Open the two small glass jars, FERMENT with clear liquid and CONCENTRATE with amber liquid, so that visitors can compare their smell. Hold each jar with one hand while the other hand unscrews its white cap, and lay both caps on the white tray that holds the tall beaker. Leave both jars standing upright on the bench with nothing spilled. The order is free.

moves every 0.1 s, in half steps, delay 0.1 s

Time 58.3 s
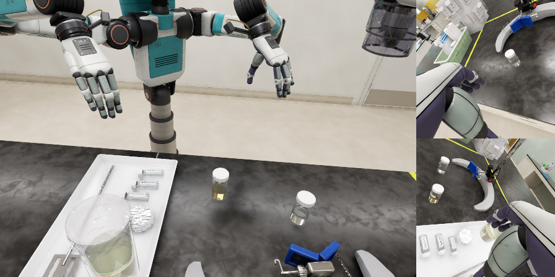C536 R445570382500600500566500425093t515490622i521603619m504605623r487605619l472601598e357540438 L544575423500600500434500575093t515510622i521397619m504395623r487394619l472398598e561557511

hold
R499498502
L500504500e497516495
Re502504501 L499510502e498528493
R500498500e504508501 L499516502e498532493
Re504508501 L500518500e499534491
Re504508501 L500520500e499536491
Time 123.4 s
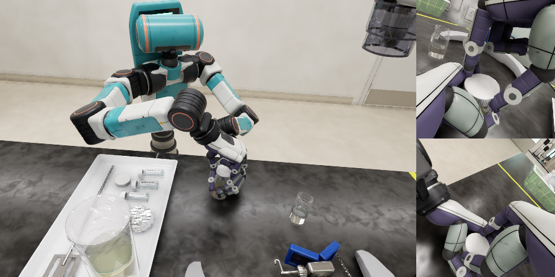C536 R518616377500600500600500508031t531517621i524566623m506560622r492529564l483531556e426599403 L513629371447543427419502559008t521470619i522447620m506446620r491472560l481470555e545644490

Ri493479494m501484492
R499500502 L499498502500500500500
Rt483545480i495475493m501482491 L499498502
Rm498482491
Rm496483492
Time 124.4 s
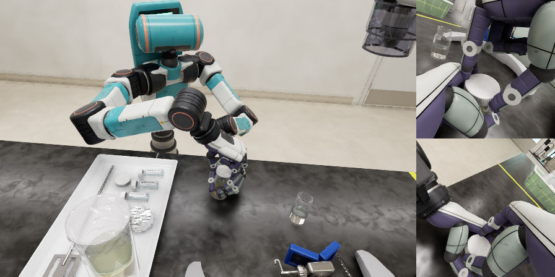C536 R518616378500600500600500508032t528517622i526565623m506563623r492529564l483531556e426599403 L513629370448543427419501559009t521471619i523448620m507446620r492472560l481470555e544644490

Rt497500500m501502500r500500499 Li500498501m500499500
Rt496501500i500502500m501503500r500500499 Lt499498499i500499500l501500500
Rt496499500i501504500m501504500 Lt498499500i500497501m500498500r500500501l501500501
Rt493498500i501509500m501510500r500500502l500500502 Lt497504500i500491501m500491500r500499505l501500504
Rt490497500i500517499m500516500r500501506l500500508 Lt494509501i501481501m500480501r500497510l501499508
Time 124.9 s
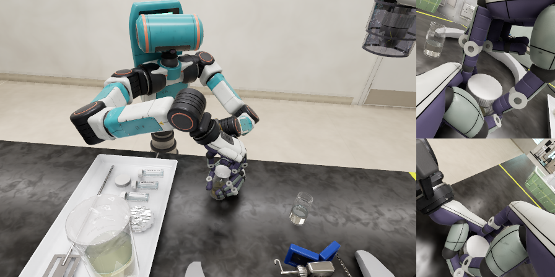C536 R518616377500600500600500510037t530513622i525565623m509564623r492529565l483531556e426599403 L512629371442542430423500564016t522474620i522444621m506443621r491472560l480470555e546644491

Rt487497500i500521498m499520499l500500507 Lt494514502i501474501m500479502r500499510l502500509
Rt491496500i500525498m497521499l500501510 L496498501t496513502i501472500m500483502r500498511l501499507
Rt495498500i499524498m497519499r499501503 Lt498510501i500475498m500489501l501499503
Rt498499500i498523498m496516500r499501503l500501505 Lt500505500i500483497r500498506l501499502
Ri498522498r499501503l500502504 Lt500501500i500491498m500496500r500499504l501498506
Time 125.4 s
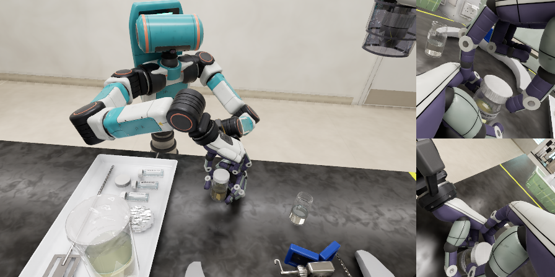C536 R517617377499600500599501510058t516508622i524578622m506584621r492530573l482531566e425599403 L513630371441541430423499564063t515490622i523407621m507418623r491470574l482469565e546644491

Ri499521498r500501503l500501502 Lt500499500i501498500
Ri500521498m499509501r500501503l500501502 Li501503501
Ri500521498m500507501l500501502 Li501507502
Ri501521498m500506502 Li501509502l500500501
R508496502i501521497 Li500509502
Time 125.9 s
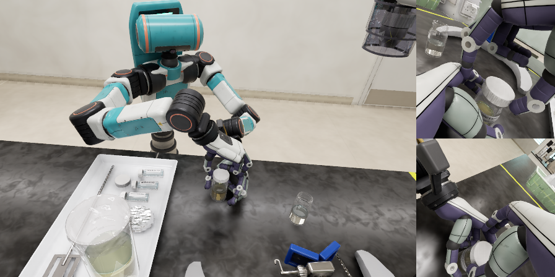C536 R517617377499600500599501511061t515508622i522581622m504587622r492532577l481532569e425599403 L514630371441541431424498564066t515490622i524404621m507415623r491469578l482468570e547644492

R508482502m501505501l501500501 Li500508502
R510466503i502522497m501504501 Li500507501
R509456505501508498500t500501500 Li500505501
R501458503500518500500i502502500m501495500 Li500502500
R496470499500530500500t500502500i500485503m501493500 L500498500i500499500
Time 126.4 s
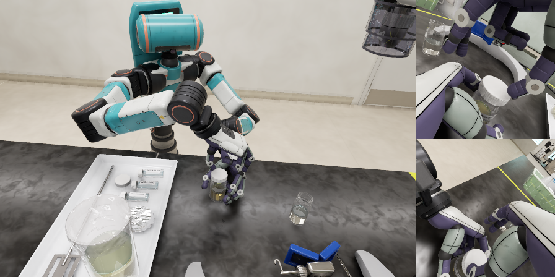C536 R518611378500600500600500508073t515508622i524601620m506591623r492532578l482532571e427596403 L511630371441541431424499565060t515490622i524416623m507415623r491469578l482468570e546644491

R494488498500540500500t500502500i499482503
R491498495500558500500t500503500m500496499 L501498503
R491500495500578500500e467478505 L503498505500502500500
R492496500498586499500i500498500e482474505 L505498506
R492496500498588499500e498476506 L506498506
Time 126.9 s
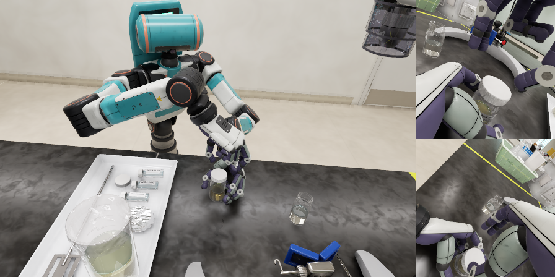C536 R516607377500600500592501462057t515511622i523584623m506583623r492532578l482532571e421592404 L512629371441542431424500565060t515490622i524415623m507415623r491469578l482468570e546644491

R493500496500574500500e511476505 L505500506502500501500
R495498496500554500500e515480505 L503498505502502501500
R496498501500532500500
hold
hold
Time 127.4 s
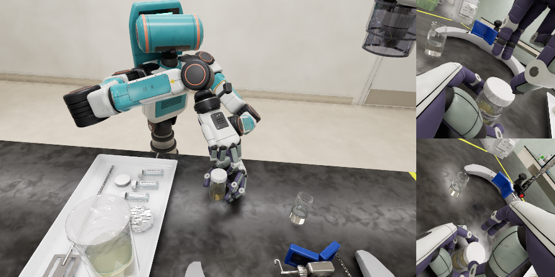C536 R515607376500600500555500417056t515512622i524583623m506583622r492532578l482532571e423587405 L513629372440542432424499565060t515490622i524415623m507415623r491469578l482468570e547644492

hold
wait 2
R497498501t500501500i500497500m500498500 L495500496500498500500t500498500m500503500
R496498501501502498500t500503500i500496500 L490500493t500496500i500502500m500505500
R494500500t501518497i499489500m500491499r500499497l501500498 L488500490498498499500t500496500
R496500501t500501500i500499500m500499500r500499500l501500500 L490500491t500496500m500505500
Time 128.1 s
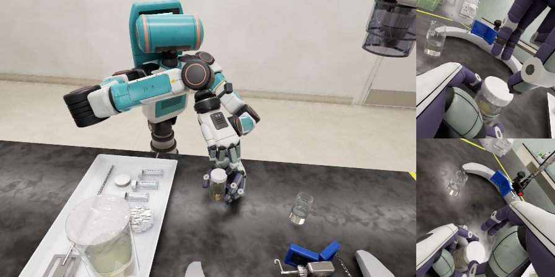C536 R514607376500600500554500416052t515514622i524580623m506581622r492532578l482532571e422587405 L511630371441542431424499565056t515488622i524416623m507418623r491469578l482468570e546644491

Rt500508499i500496500m500496500r500499499l500500499 L495500496501498498500i500501500m500505500
Rt499492501i501505500m500504501r500500501l500500501 Li500502500m500505500
L497498501t500498500m500505500
Lt500498500m500505500
Rm500501500 Lt500498500i500501500m500505500
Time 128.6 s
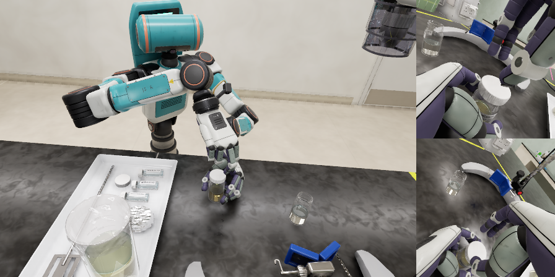C536 R514607376500600500554500416049t515516622i524580623m506580623r492531578l482532570e422587405 L510630370442543430423500564047t515484622i524418623m506425623r491469578l482468570e545644490

Lt500498500m500505500
Lt499497500m500505500
Li500501500m500505500
Lt500497500m500505500
Lt500496500m500505500
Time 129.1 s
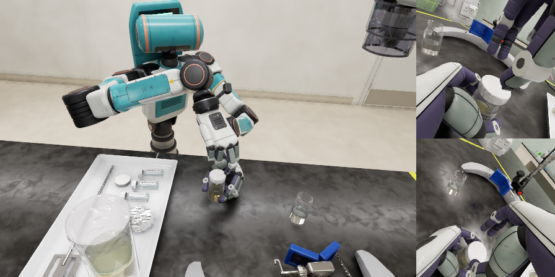C536 R514607376500600500554500416051t515515622i524580623m506581623r492531578l482532570e422587405 L510630370442543430423500564040t515481622i524419623m506432623r491469578l482468570e545644490

Lt500496500i500496500m500505500
Lt500499500m500505500
Lt500497500i500497500m500501500
Lt502476493i499511500m499511495r500500497l500500499
Lt505457480i498523498m498520489r500501496l501501496
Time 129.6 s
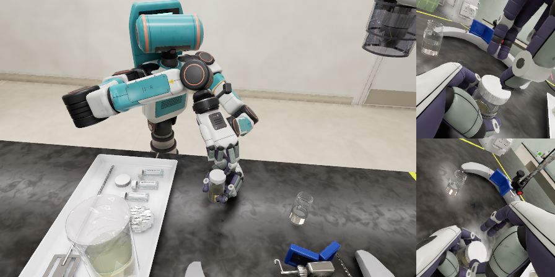C536 R514607376500600500554500416051t515515622i524580623m506581623r492531578l482532570e422587405 L510630370442543430423500564037t515479622i524416623m507438623r491469578l482468570e545644490

Lt507451471i498529495m498526484r500501496
Lt502460476m500527483r500501496l502500496
Lt500458475i499520494m502533481r500501496l502500496
Li498516495m499532481r500501496
Lt498459475i498513496m498530482r500501496l501500496
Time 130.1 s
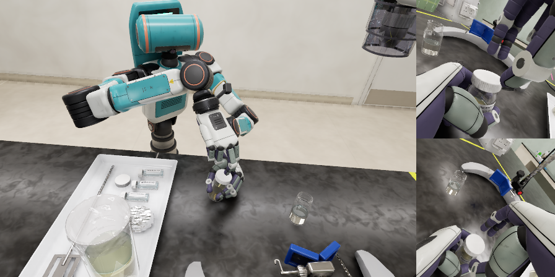C536 R514607376500600500554500416051t515515622i524580623m506581623r492531578l482532570e422587405 L510630370442543430423500564012t522466619i523437621m506443621r492469570l483469563e545644490

L497498501498500499500t498459474i499510497m498528482r500501496l501500496
R496500499500496500500 L497500501496500492500
R495500496500492500500 L495500503494500486500
R494500494500490500500 L493500502491500481500t497461475r500501497l501500498
R494500494500490500500 L493502502492500479500
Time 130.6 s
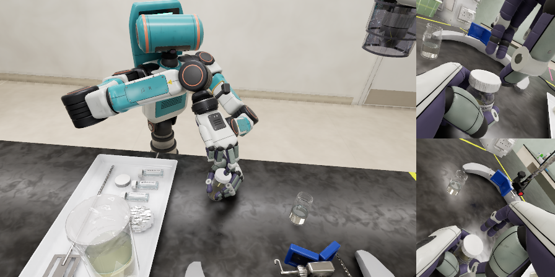C536 R513607376500600500556500417051t515515622i524580623m506581623r492531578l482532570e421588405 L510630370445544429423506564010t522465619i523437621m506443622r492470566l483469558e545644490

R494500494500492500500 L492502504493500481500
R495500496500494500500 L495500503494500486500t496460476m498529481e505498504
R498500499500496500500
hold
L499498502
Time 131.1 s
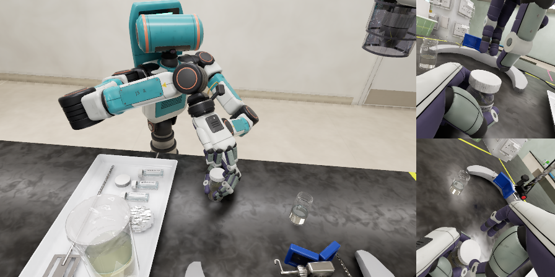C536 R512608374500600500562500422051t515515622i524580623m506581623r492531578l482532570e420589405 L509630370451547427425521563011t520466619i523437621m506443622r492470565l483469557e545645491

hold
R500502500 Lt495460475i499509497
R501510503
R501522503
R501530503
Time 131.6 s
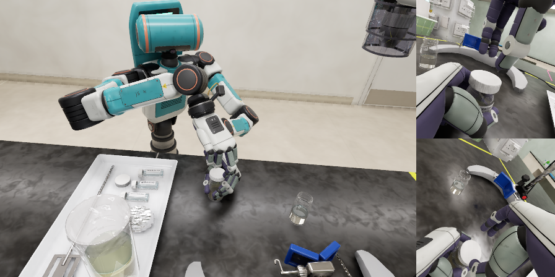C536 R512609374500600500562500422051t515515622i524580623m506581623r492531578l482532570e420589405 L509630370451547427425521563011t520466619i523438620m506443622r492470565l483469557e545645491

R501534503
R501528503 Li499507499m497529480
R499520502
R499510502
Li499509497
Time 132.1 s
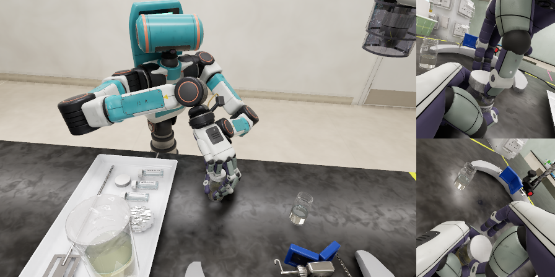C536 R512616375500600500562500422051t515514622i524580623m506581623r492531578l482532570e418593404 L509630370451547427425521563011t519466619i523437621m506443622r492470565l483469557e545645491

hold
hold
Rt500499500i500497500m500498500
Ri500494500m500495500
Li500507499
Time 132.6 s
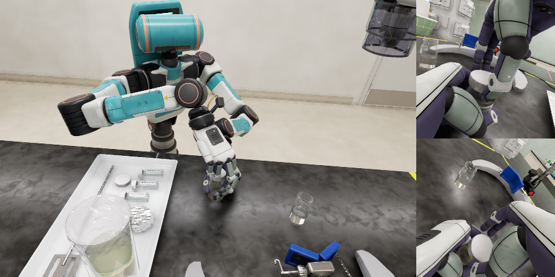C536 R512617375500600500562500422051t515514622i524580623m506580623r492531578l482532570e418593404 L509630370451547427425521563011t519466619i523438620m507443622r492470565l483469557e545645491

Ri500495500m500495500
Ri500495500m500495500
Ri500495500m500495500
Ri500495500m500495500
Ri500494500m500495500
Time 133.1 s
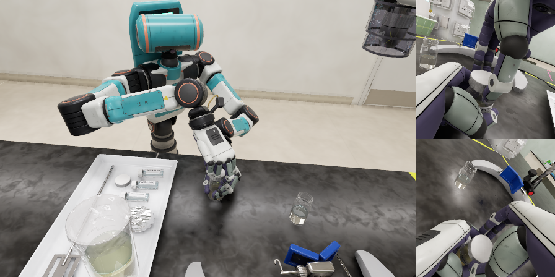C536 R512617375500600500562500421045t515513622i524574623m506572623r492531578l482532570e418593404 L509630370451547427425521563011t519466619i524437621m507443622r492470565l483469557e545645491

Ri500493500m500495500
Ri499492500m500495500
Ri499490499m500495500 L500500500
Ri499488499m500500499
Rm500501500
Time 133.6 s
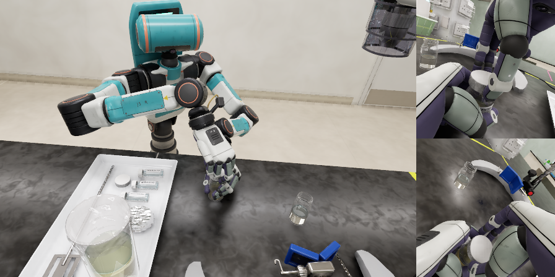C536 R513617374500600500562500421041t515512622i524570624m506566623r492531578l482532570e418593404 L509630371451547426425521563011t519467619i524437621m507443622r492470565l483469557e545645491

Lt496460476m496530479
Ri500491498
R499502502
Rt500501500
Ri499492499
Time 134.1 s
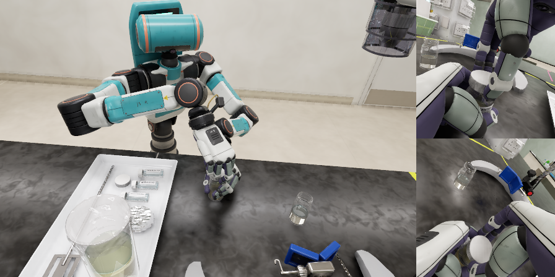C536 R513617374501600500562499421041t515512622i525567623m506567623r492531578l482532570e418593404 L509630371452547426425521563011t519467619i524437621m507443622r492470565l483469557e545645491

Ri499493499
hold
Ri499491499
hold
hold
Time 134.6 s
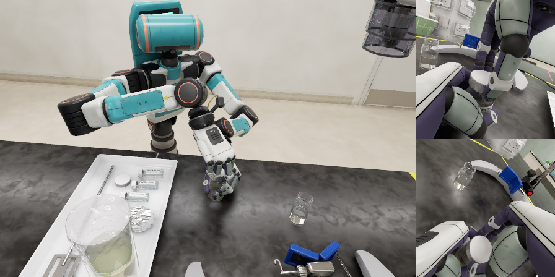C536 R513617374501600500562499421040t515512622i525566623m506567623r492531578l482532570e418593404 L509630371452547426425521563011t519467619i524437621m507443622r492470565l483469557e545645491

hold
hold
hold
Rt500505499i499495499m500497499
Rt501523496i497487497m499489496r500499497l501500498
Rt503538488i496478494m499482492r500499496l501499496
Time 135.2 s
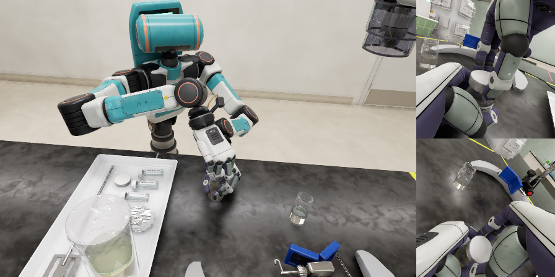C536 R513616374501600500562499421038t515513622i524566623m506566623r492531578l482532570e418593404 L509630371452547426425521563011t519466619i524437621m507443622r492470565l483469557e545645491

Rt504545483i496472491m499479490r500499496l502499496
Rr500499496l502500496
Rt505545482i494472490m499476489r500499496l502500496
Rt504545481r500499496l501499496
Rr500499496l501499496
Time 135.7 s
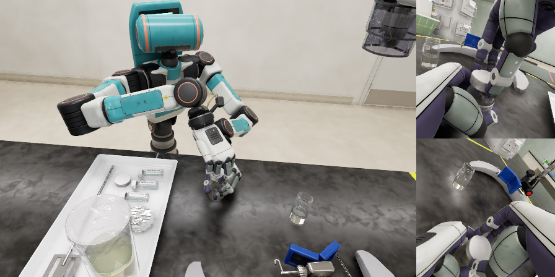C536 R513616375501600500561499421034t514516622i527564623m504565623r492530573l484531563e418593404 L509630371451547426424520562012t519466619i524436622m507443622r492470564l483469556e545645491

Rt509545481r500499496l500499496
Ri498472490m504476488r500499496
Rr500499496l500500498
R498504499501496503500t508546480m503477488r500500496
R501504504501478503500
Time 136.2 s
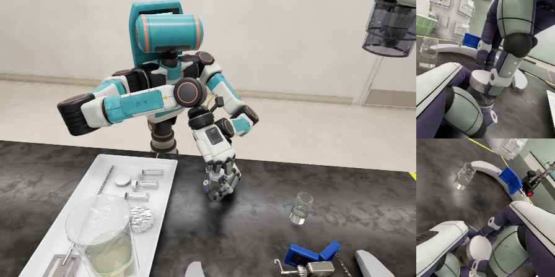C536 R512616374501600500562499422034t516515623i526564623m508564623r492528567l483530558e418593404 L509630371451547427425520563012t519466619i524437622m507443622r492470564l483469556e545645491

R502504507501458503500r500500497l500501499
R500504508501442503500
R501506511501432503500t500545481m500478489r500500497e490512499
R500506513501428503500t496544481m500479489
R500506515501428503500t491544481i496471490m501481490
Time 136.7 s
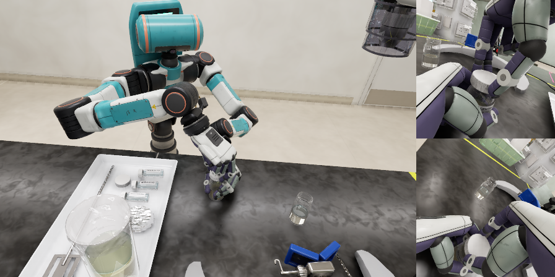C536 R512616374501600499590499456032t527517622i524566623m504561622r492528564l483531557e415596404 L509630371452546425424520561012t519467619i523437622m507443622r492471563l483469556e545646491

R500506513501428503500t488544481
R498506512501430503500t483545481m499485492 Lt496458474i499504498m496528480
R498506512501436503500
R496506511501448503500t479546480i499470489m498488494 Lt495457474i500501500
R497506510501468503500
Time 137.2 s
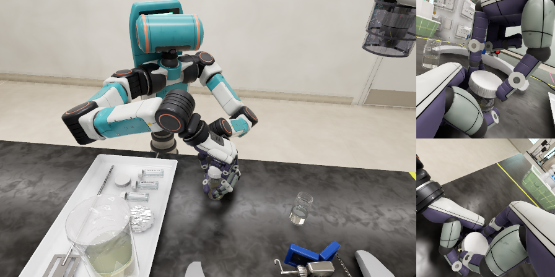C536 R512616376501600499599499512030t534517621i520565623m507558621r492528564l483531557e420599403 L509630371453546425424521561009t520468620i522442620m507445621r492472560l482469555e545646491

Rt483545480i499471490
Rt494540482
Rt515522490i495471488m499486494
Rt513516494i493477489m498479491 L502500501500500500500t506453470i498508497m497523486
Rt513517493m498478491
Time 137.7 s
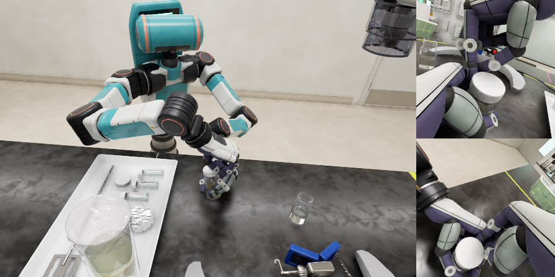C536 R513616376501600500598499521000t508546613i523548619m506552620r492528564l483531557e423599403 L506630371454546424425524561012t517471620i522443620m507445621r492471562l482469556e544646490

Rt511521489i494482489m498477489
Rt511523487i494483490m498477488 L511498499503502505500t503454471i500505498m497524484l501500501
Rt511525486m497477487
Rt511525487m497476486 Lt502459477i500504498m498521487
R492504500t509517492i497491495m498486491r499501501l500500502 L518498497t500481493i500501499m499509495r500500501
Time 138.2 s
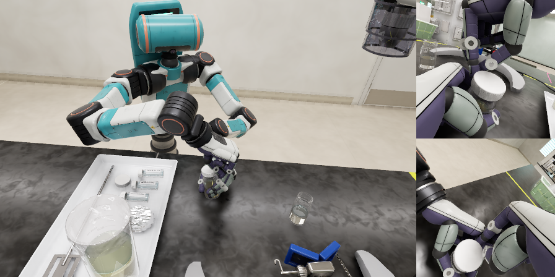C536 R513616376501600499598499521000t509545616i523546618m506550623r492528564l483531557e423599403 L506630371454546424425524561010t520470620i522444619m507446622r492471561l482469556e543647491

R492504498t507493502i501510503m500510500r499501506l500500508 L523500494505504506500t500500499i500499500m500499500r500500501l501500500
R493502496t506470505i502530505m501531502r499503512l500500510 L523500494507504504500t500500499r500500499l501500500
R495500494501500503500t505463506m499531501l500501511 L515500498505502504500t500498499i500498501m500499500r500500499l500500499
R497484495t505460505i501527502m500524500 Li500498501m500500499l500499500
R497466501t506468501m499518498r500501503l500502505 L500494500t502493499i500497501m500500499l500500501
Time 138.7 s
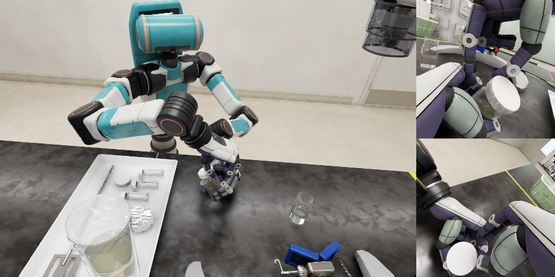C536 R512615375500600500598500521031t511526620i524572623m507573624r491531576l482531567e424599403 L509631370452548426425522562023t518480621i522443620m507441623r493471562l482469555e545645491

R499464504500518500500t508477500i499511499l500501502 Lt502496500i500490502m499495499r499500503l500500503
R499476504500540500500t503495500i499507499m499501499l500501502 Lt499504501i501482503m499487500r499499507l500500505
R497488501500552500500t499508501i500500499m500497500 Lt497511501i501478502m499480500r499498512l501500506
R497494501500558500500t497513501i500498500m500495500 Lt496513501i501479501m500481500l501499507
R499496502502560501500e474482504 Lt497511500i501485500m500486500r500499504
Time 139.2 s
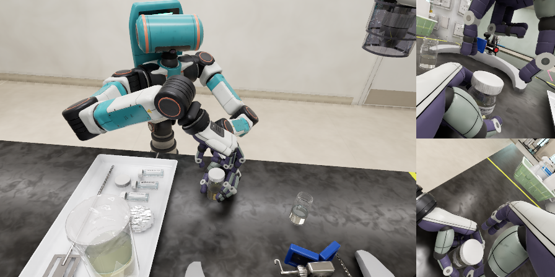C536 R512609375499600500599501485061t517508622i524583623m506584623r491532578l482532570e420595403 L509630370451547427425521563048t517484621i523419623m506423622r492470572l482469562e545645491

R499496502502560501500 Li501493500r500499506l500499508
R499496502500558500500t499502500 L503498503503500505500t499503500r500499503l500500505
R500498500500558500500 L508498502507500513500i500501500r500499503l500500505
R498496499502560501500 L510496503509502519500i500502500r500500501l500499502
R499496504502558501500 L511494505510502522500i500503500l500499502
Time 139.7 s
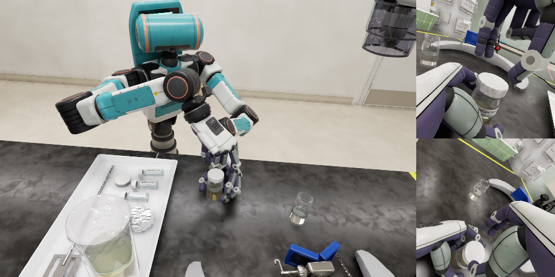C536 R512609375499600502576502435054t515513622i524582623m506582623r491532578l482532570e418591404 L510630371447546429424512564061t515490622i524413623m507416623r492469577l482468569e545644491

R499498502500548500500 L513496506511502520500
R499498502500536500500e511484504 L509496505507502517500
R497498501500520500500 L504496501505500510500
hold
L500498500500500500500
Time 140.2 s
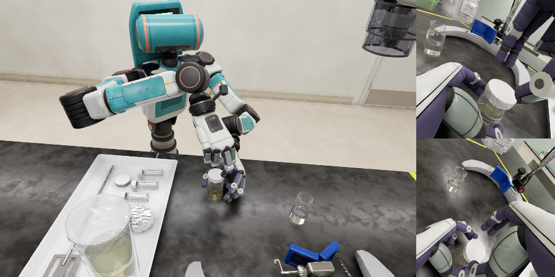C536 R512608375500600502554502416054t515513622i524582623m506582623r491532578l482532570e420588405 L512629372441543432424498565060t515490622i524415623m507415623r492469578l482468570e546643491

hold
R502498501
hold
R500502500t500502500i500498500m500499500 L497500501
R499512497498502499500t500506500i500496500m500497500r500499499 L492498498
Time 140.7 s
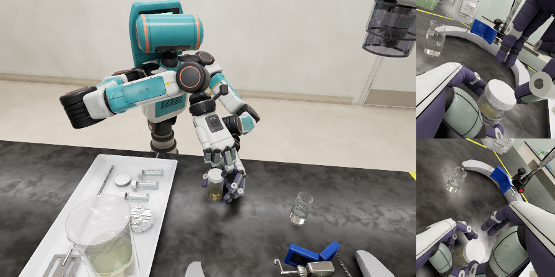C536 R512608375500600502555502416054t515513622i524582623m506582623r491532578l482532570e420588405 L512629372441543432424498565060t515490622i524415623m507415623r492469578l482468570e546643491

R499522496t500499500i500499500m500499500 L489498495498498499500
R500530494497502501500t500503500i500498500m500498500 L487498494
R499530496t500499500i500501500m500501500 L487500494498498499500
R499524497 L489498495
R498518499t500499500m500501500 L490498497498500499500
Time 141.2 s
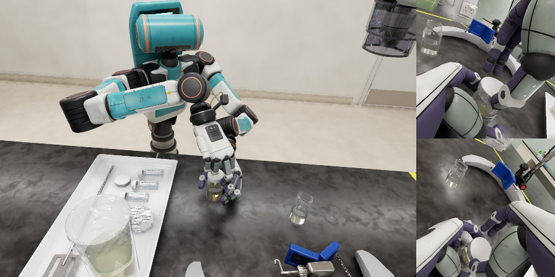C536 R512616374499600500553500415050t515515622i524580623m506581623r491531578l482532570e419591404 L509629370442543431423500564060t515490622i524415623m507415623r492469578l482468570e544644489

hold
hold
R499498502
hold
Rt500503500i500497500m500498500
